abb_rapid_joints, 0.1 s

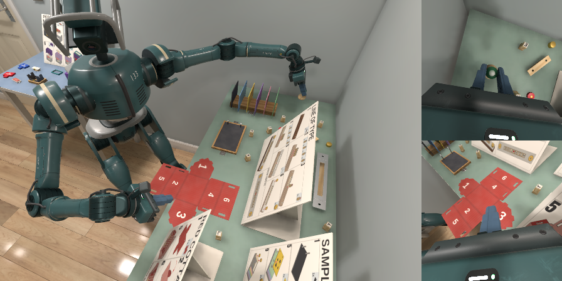R joints 49 33 -33 93 -89 81 -43, 517 -94 889, 10 78 -62, 99 -13 1, 0. L joints 95 76 -89 48 -95 67 4, 483 732 895, 40 24 -89, 52 -85 0, 24. Torso joints 271. Base. Camera 882 -231 1551, -51 45 -73, 67 75 -1
T_ROB_R: MoveAbsJ [49.2,33.4,-32.7,93.4,-89.0,80.7,-42.8], vmax, fine, tool0;
T_ROB_R: g_MoveTo 0.0;
T_ROB_L: MoveAbsJ [94.5,75.7,-88.6,47.9,-94.7,67.4,3.7], vmax, fine, tool0;
T_ROB_L: g_MoveTo 23.6;
Set_torso [270.6];
Set_base [0.0,0.0,0.0];

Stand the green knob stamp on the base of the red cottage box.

T_ROB_L: MoveAbsJ [98.6,79.3,-87.3,60.1,-99.3,73.3,11.1], vmax, fine, tool0;
T_ROB_L: g_MoveTo 0.2;
Set_base [-0.1,-0.2,0.0];
